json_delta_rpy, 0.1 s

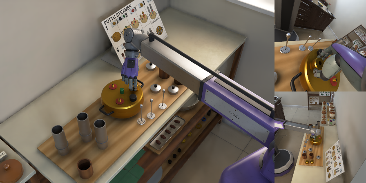R 738 204 128, 0 0 -100, -82 57 0, 37, tips 15 20 122, 23 72 123, 6 72 123, -9 31 78, -18 32 70. Base. Camera -201 689 1148, 62 -33 -71, -48 -88 -1

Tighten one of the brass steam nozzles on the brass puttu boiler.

{"arm": {"rotation": {"roll": -0.1, "pitch": 0.0, "yaw": -7.7}, "grip": 0.20, "thumb": {"thumb_x": 0.5, "thumb_y": 6.7, "thumb_z": -3.2}, "index": {"index_x": -0.6, "index_y": -4.4, "index_z": -1.1}, "middle": {"middle_x": 0.0, "middle_y": -4.3, "middle_z": -1.7}}}
